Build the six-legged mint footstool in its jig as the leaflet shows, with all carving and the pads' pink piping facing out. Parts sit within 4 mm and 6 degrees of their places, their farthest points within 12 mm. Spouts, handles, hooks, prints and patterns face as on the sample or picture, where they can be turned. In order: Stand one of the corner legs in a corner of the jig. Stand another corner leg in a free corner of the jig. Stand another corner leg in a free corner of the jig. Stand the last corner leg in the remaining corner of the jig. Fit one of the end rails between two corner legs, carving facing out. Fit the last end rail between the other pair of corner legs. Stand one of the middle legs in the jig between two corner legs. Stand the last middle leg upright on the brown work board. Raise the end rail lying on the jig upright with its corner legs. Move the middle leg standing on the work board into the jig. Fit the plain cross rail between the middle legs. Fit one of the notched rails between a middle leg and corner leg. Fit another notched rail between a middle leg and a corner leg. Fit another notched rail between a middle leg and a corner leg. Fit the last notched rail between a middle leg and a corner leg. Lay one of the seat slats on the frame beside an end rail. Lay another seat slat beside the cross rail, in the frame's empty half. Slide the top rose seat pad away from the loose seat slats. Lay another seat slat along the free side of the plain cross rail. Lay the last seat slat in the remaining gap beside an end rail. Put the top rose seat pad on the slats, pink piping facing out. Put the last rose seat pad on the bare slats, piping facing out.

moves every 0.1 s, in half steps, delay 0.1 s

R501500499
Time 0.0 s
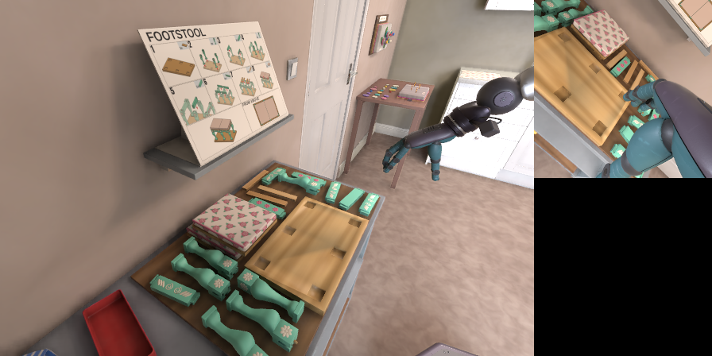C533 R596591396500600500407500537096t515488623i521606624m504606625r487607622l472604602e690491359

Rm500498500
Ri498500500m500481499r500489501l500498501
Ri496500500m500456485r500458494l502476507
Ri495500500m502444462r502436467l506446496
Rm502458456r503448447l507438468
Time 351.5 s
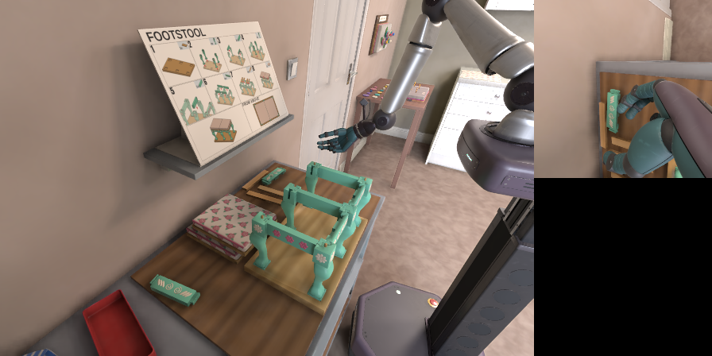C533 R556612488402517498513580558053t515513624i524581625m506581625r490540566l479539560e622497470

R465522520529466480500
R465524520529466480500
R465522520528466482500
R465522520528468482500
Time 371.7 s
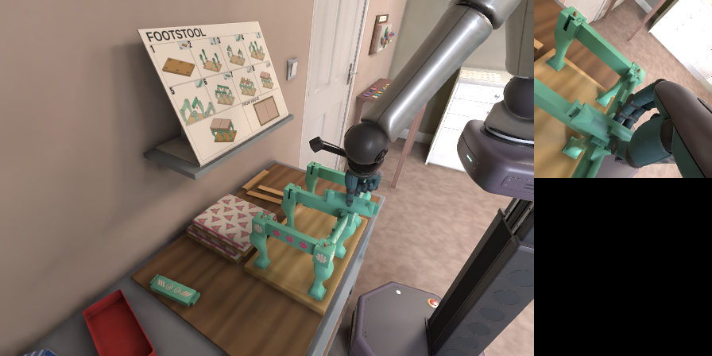C533 R556604386500600499549501587014t515531624i523559625m506559625r490540565l479539559e594480373

Ri499491497m500492496r500500497l501500497
Rt501516495r500500497
Rr500500497l500500498
Rr500500497l500500498
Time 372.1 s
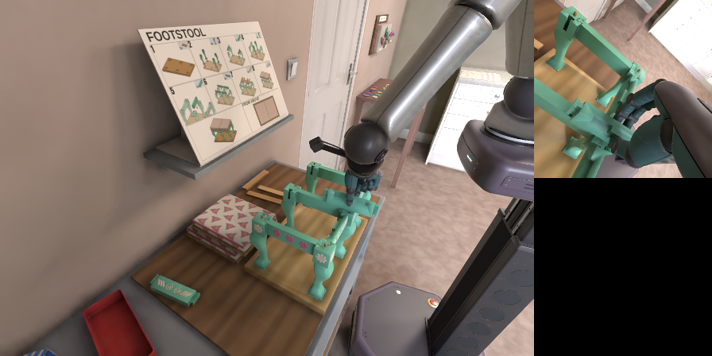C533 R556605386500600499549501587012t515532624i524559625m506559625r490540561l480539555e594480373

hold
Rr500501497l500501498
R503484500
R503458503500498500500
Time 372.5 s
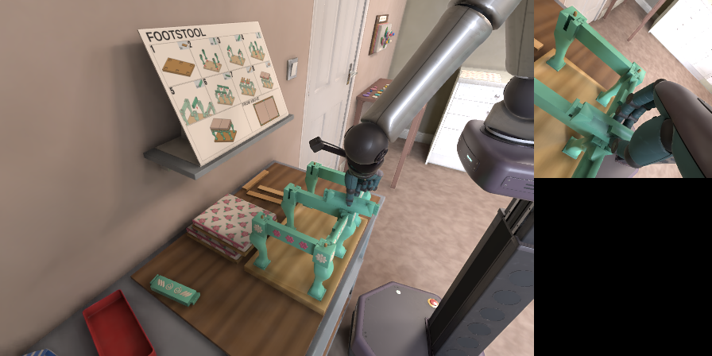C533 R556604386500600499549501587012t515532624i524559625m506559625r491540558l479540552e594480373

R497440503500490500500r499501499l500501499
R487436505499478501500
R476448505499464501500
R464462507500456503500r500501499l500501499
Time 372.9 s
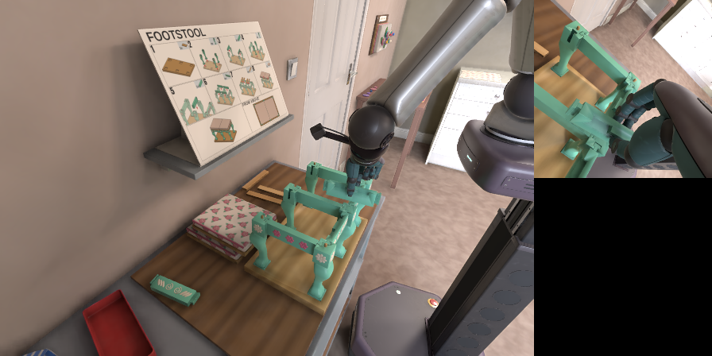C533 R555596387499600499542501591012t515532624i524559625m506559625r490541557l478541551e599475374

R457476509500452503500
R451484509500452503500e503494511
R447488511500452503500
R445492510500452503500
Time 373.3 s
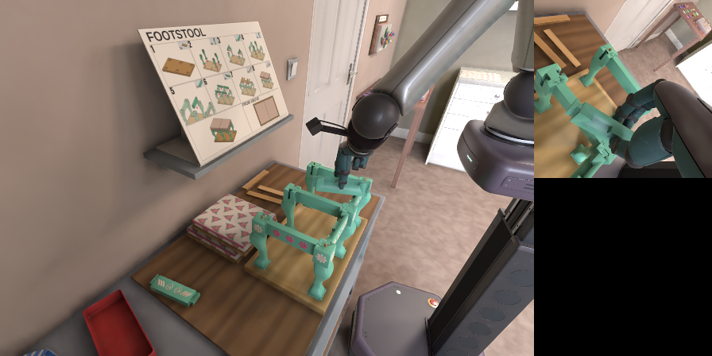C533 R547592388499600498516502599012t515532624i524559625m506559625r490542556l478542551e602472376

R445496510500452503500
R445498510499452504500
R444500511499452504500
R444500511499452504500
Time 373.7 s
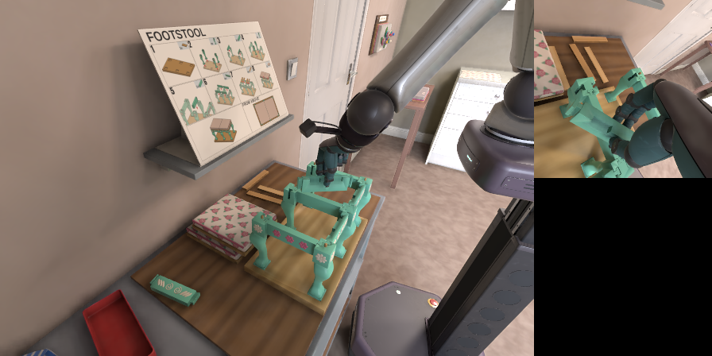C533 R537591389498600498487502599012t515532624i524559625m506559625r490542556l478542551e601472377

R444502511500452503500
R444504511500452503500
R444504511499452504500
R444506511499452504500
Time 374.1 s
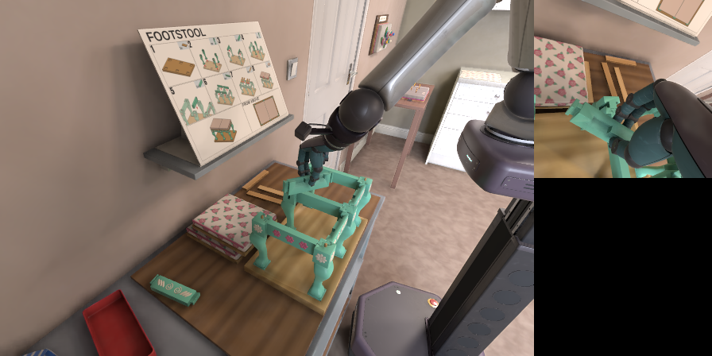C533 R528592390498600497463502593012t515532624i524559625m506559625r490542556l478542551e599473379

R445508510499452504500
R447512511499450504500
R450518511500452503500
R454522509500452503500
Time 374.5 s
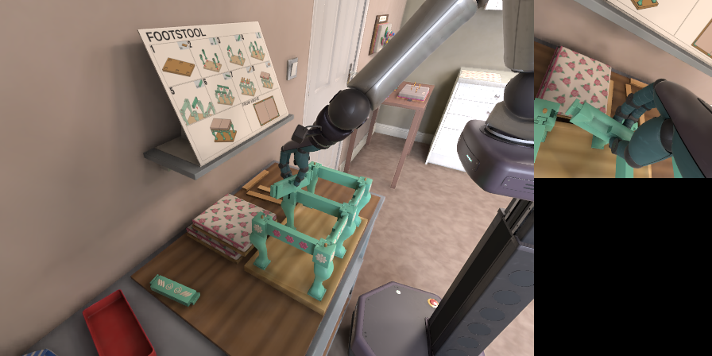C533 R517594392497600495435502576012t515532624i524559625m506559625r490542556l478542551e596475382

R461528507499456504500
R473534505499462504500e475524507
R486530503500474503500
hold
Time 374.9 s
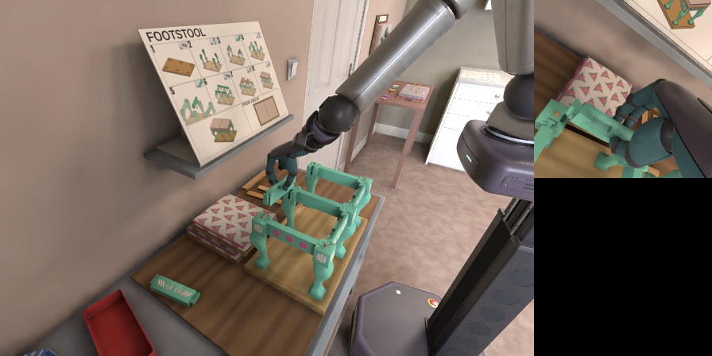C533 R510599393497600494418501558012t515532624i524559625m506559625r490542556l478542551e592478385

hold
hold
hold
R503502503
R501504501499502501500
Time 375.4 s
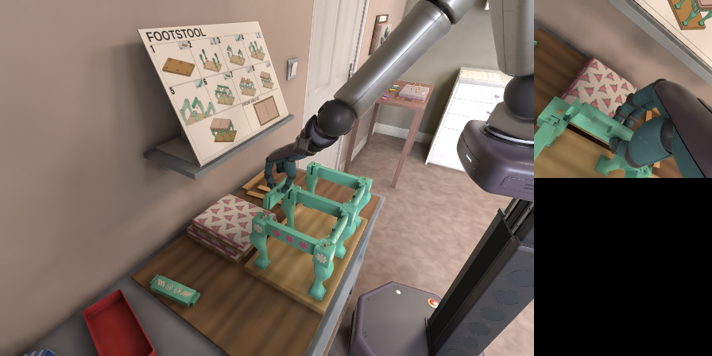C533 R509601393497600494416500555012t515532624i524559625m506559625r490542556l478542551e591480384

R501506501500504503500
R501506501500504503500
R501508501t502517495i498491497r500501500
R503508503
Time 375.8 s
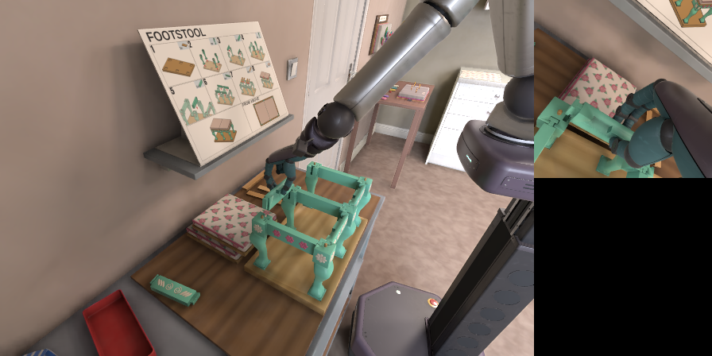C533 R509602393496600494417500556012t515532624i524559625m506559625r490542556l478542551e590481382

R504508501
R504508501
R504508501
R503508503
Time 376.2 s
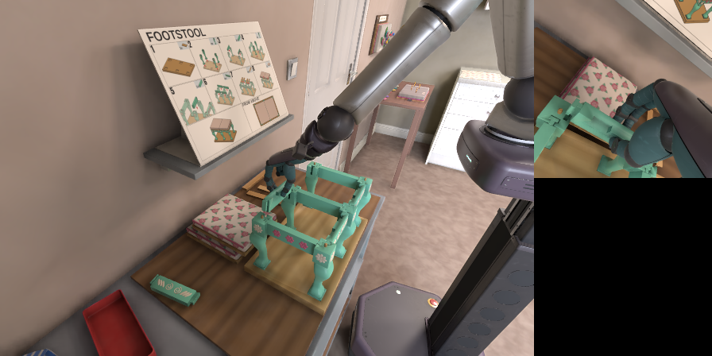C533 R509604393495600494417499556012t516532624i524559625m506559625r490543556l478542551e590482381

hold
hold
hold
R503498500
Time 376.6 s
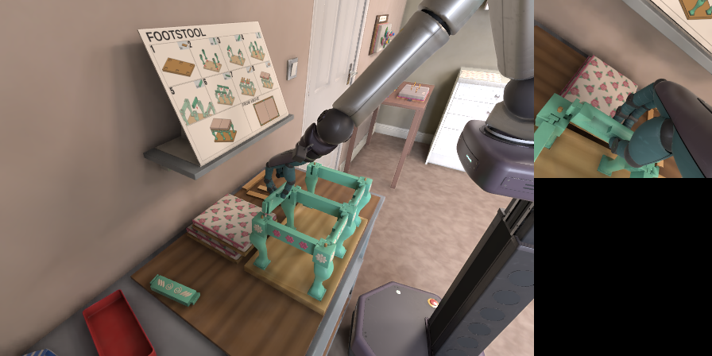C533 R509605393495600495417499556012t516532624i524559625m506559625r490543556l478542551e589483380

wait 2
R504498504499500499500
R506498505
R506500505501500496500
R504502501505500494500
R501504499507500493500
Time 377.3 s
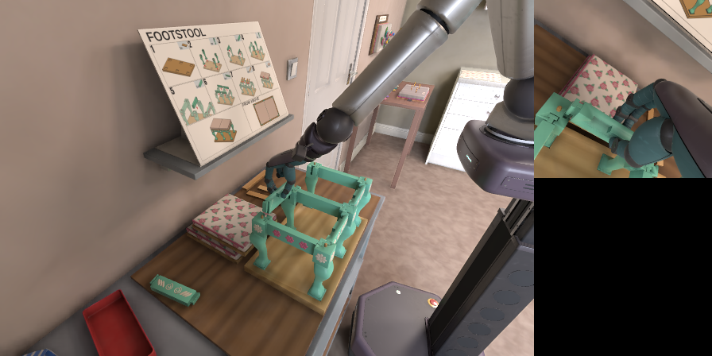C533 R509605394496600494417500556012t516532624i524559625m506559625r490543556l478542551e589483381

R500504497508500494500
R500502497
R500502497
R501504499
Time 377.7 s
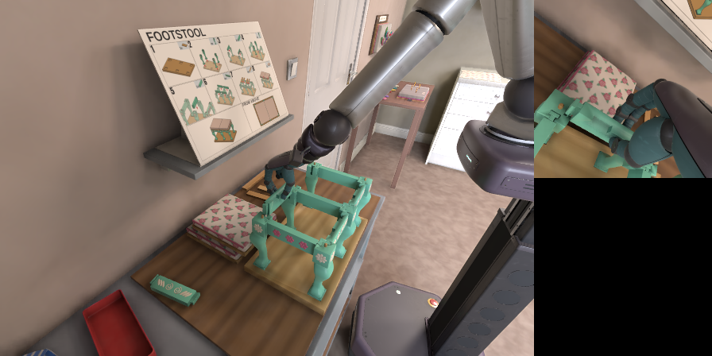C533 R509606393500600499418501557012t516532624i524559625m506559625r490543556l478542551e588483383

R501508499
R501510501
R501510501
hold
